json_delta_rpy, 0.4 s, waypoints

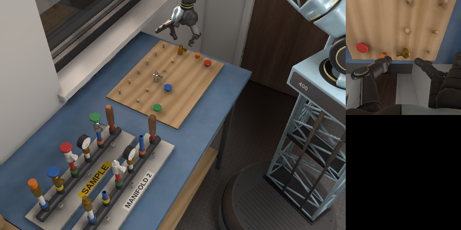R 150 -723 106, 2 -4 -100, 42 -91 4, 60, tips 0 -43 176, 30 125 157, 0 40 178, -30 123 159. Base. Camera 1024 362 1154, -40 -52 -75, -81 59 2

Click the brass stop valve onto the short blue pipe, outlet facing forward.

{"arm": {"position": {"x": -1.6, "y": -2.4, "z": -50.6}, "grip": 0.40, "thumb": {"thumb_x": 0.0, "thumb_y": 0.1, "thumb_z": 0.3}, "index": {"index_x": 0.0, "index_y": 0.3, "index_z": -0.5}, "middle": {"middle_x": 0.0, "middle_y": -0.8, "middle_z": 0.0}, "ring": {"ring_x": 0.0, "ring_y": 2.8, "ring_z": -2.7}}}
